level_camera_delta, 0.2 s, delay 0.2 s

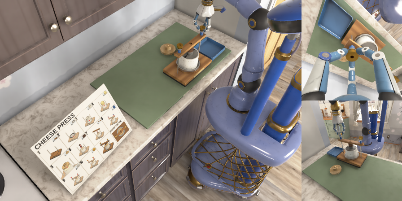R 282 970 1286, 0 100 0, -59 0 -80, 26, tips 0 -20 147, 19 10 147, -19 11 147. Base. Camera 1231, -1 78 62, 100 1 0

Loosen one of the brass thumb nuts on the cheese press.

R500500499500438500502t500499500i501500500m500501500 B500500500
